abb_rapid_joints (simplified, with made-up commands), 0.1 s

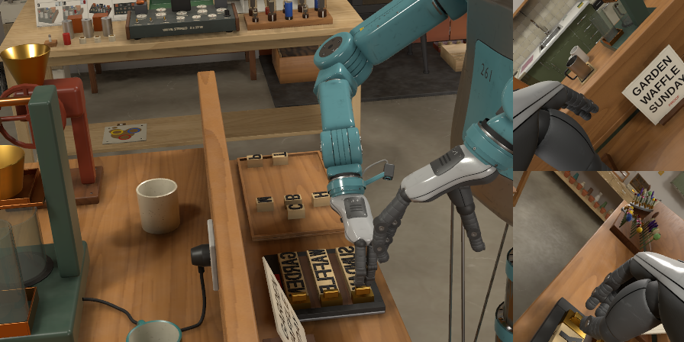R joints 55 25 -87 96 61 -38 -10, 375 34 66, 3 10 -99, 19 98 11, 9, tips 16 34 124, 21 58 125, 4 57 125. L joints 52 84 -43 126 74 -65 28, 416 341 312, 0 0 -100, -97 26 0, 96, tips 15 12 123, 21 -106 124, 4 -106 125. Torso joints 445. Base. Camera 834 1122 853, -23 -87 -44, -96 28 -5
T_ROB_R: MoveAbsJ [54.7,25.2,-87.2,95.8,61.0,-37.8,-9.9], v10, fine, tool0;
T_ROB_R: g_MoveTo 8.8;
T_ROB_R: Set_thumb [15.7,33.7,124.2];
T_ROB_R: Set_index [21.0,57.9,125.5];
T_ROB_R: Set_middle [3.7,57.1,124.8];
T_ROB_L: MoveAbsJ [52.2,83.7,-42.9,125.7,74.0,-64.6,28.0], v10, fine, tool0;
T_ROB_L: g_MoveTo 96.0;
T_ROB_L: Set_thumb [15.2,12.0,123.1];
T_ROB_L: Set_index [21.2,-105.7,124.2];
T_ROB_L: Set_middle [4.1,-106.2,125.3];
Set_torso [444.8];
Set_base [0.0,0.0,0.0];

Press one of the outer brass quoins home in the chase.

T_ROB_R: g_MoveTo 1.1;
T_ROB_R: Set_thumb [15.1,37.7,124.2];
T_ROB_R: Set_index [21.0,52.9,125.5];
T_ROB_R: Set_middle [3.7,53.1,124.9];
Set_base [-0.1,-0.1,0.0];
